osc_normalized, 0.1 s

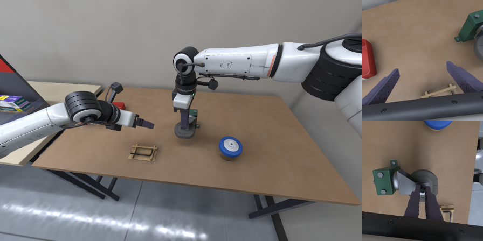R 508 -17 129, 0 0 -100, -95 30 0, 12. L 524 190 117, 55 -16 -82, -28 -96 0, 121. Base. Head 0 46. Camera 150 0 520, 69 0 -72, 0 -100 0

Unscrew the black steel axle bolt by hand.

[0.000, 0.000, 0.000, 0.002, -0.003, 0.330, 0.89, 0.000, 0.000, 0.000, 0.000, 0.000, 0.000, -0.88, 0.000, 0.000, 0.000, 0.000, 0.000]
